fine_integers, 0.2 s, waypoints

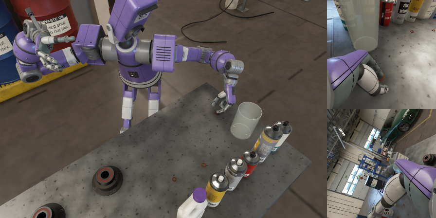R 401 -118 1401, 15 99 8, 98 -13 -18, 96, tips 15 -12 123, 21 106 124, 4 106 125, -13 107 122. L 217 468 972, 15 -57 -81, -77 -58 26, 14, tips 15 -26 125, 15 -67 125, 6 -44 74, -10 -40 66. Camera 984 292 1843, -64 -8 -77, -12 99 0
40084,-11804,140084,-13143,-9418,-12273,9600,1492,-1202,12307,2112,10563,12425,394,10632,12533,-1256,10667,12163,21733,46788,97183,23750,-10764,5347,1359,1474,-2648,12466,1507,-6661,12523,619,-4353,7434,-979,-4028,6618

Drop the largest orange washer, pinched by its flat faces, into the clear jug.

40120,-11701,140084,-13159,-9415,-12274,9600,1492,-1200,12307,2113,10562,12425,393,10631,12533,-1256,10666,12164,19858,48283,96584,23688,-10749,5123,1876,1449,-2635,12408,1193,-7727,12638,610,-4347,7437,-979,-4029,6644
